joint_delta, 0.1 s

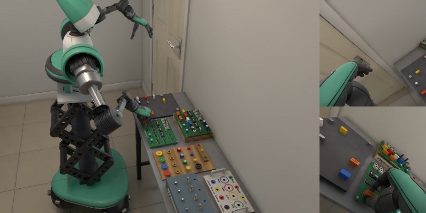R joints 30 64 -77 132 -3 -68 86, 334 -165 23, 6 0 -100, 100 -1 6, 4, tips 15 34 124, 16 60 126, 7 45 63, -10 43 56, -22 42 51. L joints 83 68 -50 134 74 -97 59, 400 201 390, 0 0 -100, -100 0 0, 96, tips 15 12 123, 21 -106 124, 4 -106 125, -13 -107 122, -28 -104 102. Torso joints 300. Base. Camera 30 -1479 1119, 23 77 -59, 96 -27 2

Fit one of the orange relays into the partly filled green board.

R504500503504507495496503t500497499i500504499m500499501r500499502l501499501 L500500499500499500500500 B500500500
